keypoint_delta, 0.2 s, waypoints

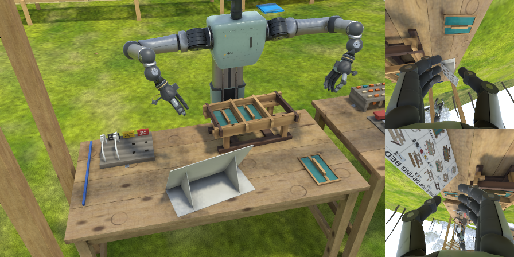R -99 872 1353, 55 81 -18, -9 28 96, 34, tips 0 -27 145, 23 25 147, 0 25 147, -23 25 147. L 678 872 1498, -43 82 -38, 26 -29 -92, 34, tips 0 27 145, 23 -25 146, 0 -25 147, -23 -25 147. Base. Camera 1251, -3 59 81, 100 6 0

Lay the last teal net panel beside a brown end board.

R500497507500501503501499494t500500500i500499500m500500500r500500500 L500498507502499495499502503t500500500i500500500m500500500r500500500 B506498500
